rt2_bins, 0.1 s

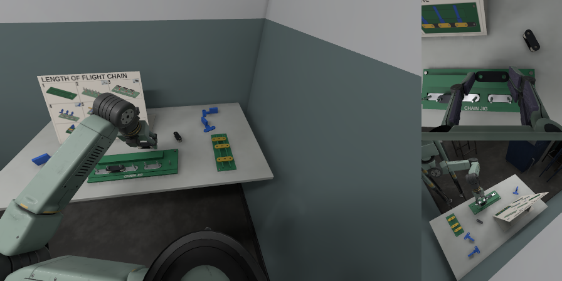R 678 219 92, 42 7 -91, 4 -100 -6, 66. Base. Camera 237 -7 529, 70 -6 -71, -8 -100 0

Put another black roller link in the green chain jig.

0 114 134 127 126 126 128 133 128 128 128
